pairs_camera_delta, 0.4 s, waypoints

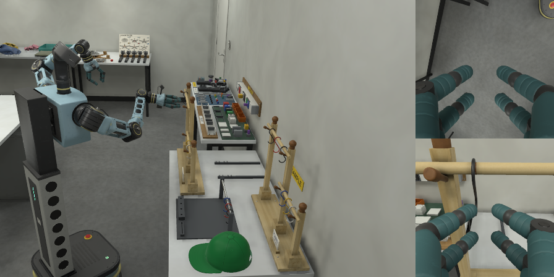R -176 -215 2130, 97 15 20, 12 40 -91, 15, tips 19 -16 131, 19 15 131, -19 15 131, -19 -16 131. L -659 -347 2141, 25 79 56, -82 48 -31, 25, tips 18 21 131, 19 -21 131, -19 -21 131, -19 20 131. Base. Camera 1060, 5 -91 -42

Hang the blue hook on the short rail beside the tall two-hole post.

R: position x=-31 y=+120 z=-106 rotation rx=-0.8 ry=+2.2 rz=+2.0 grip=+1 thumb thumb_x=+0 thumb_y=-1 thumb_z=+0 index index_x=+0 index_y=+0 index_z=+0 middle middle_x=+0 middle_y=+0 middle_z=+0 ring ring_x=+0 ring_y=-1 ring_z=+0 | L: position x=+1 y=+0 z=-1 rotation rx=+0.1 ry=+0.0 rz=+0.0 grip=+1 thumb thumb_x=+0 thumb_y=+0 thumb_z=+0 index index_x=+0 index_y=+0 index_z=+0 middle middle_x=+0 middle_y=+0 middle_z=+0 ring ring_x=+0 ring_y=+0 ring_z=+0 | base forward=+0 left=+0 turn_left=+0.0
